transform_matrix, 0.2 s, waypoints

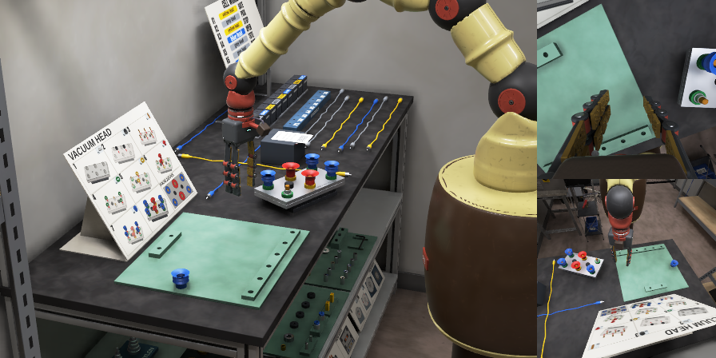R 621 -363 132, 0 0 -100, -65 -76 0, 54. Camera 510 1630 1006, 2 -92 -40, -100 -2 -1
matrix: 0.763 -0.647 0.001 0.621 -0.647 -0.763 -0.001 -0.363 0.002 0.000 -1.000 0.132; gripper: 0.054

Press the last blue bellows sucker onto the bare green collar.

matrix: 0.765 -0.643 0.002 0.644 -0.643 -0.765 0.002 -0.307 0.000 -0.003 -1.000 0.126
